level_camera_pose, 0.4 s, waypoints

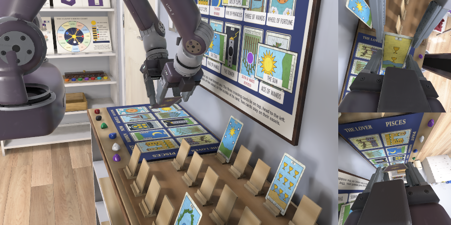R 16 292 945, -24 81 53, -92 -1 -40, 70. L -4 317 990, 20 84 -50, -92 -2 -39, 70. Base. Camera 481, 1 34 94, 100 -2 0
R504573486476581553408499460070 L499579497520584450408498461070 B500500500

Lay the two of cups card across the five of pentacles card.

R504573486476581553408499460093 L499579497520584449408498461069
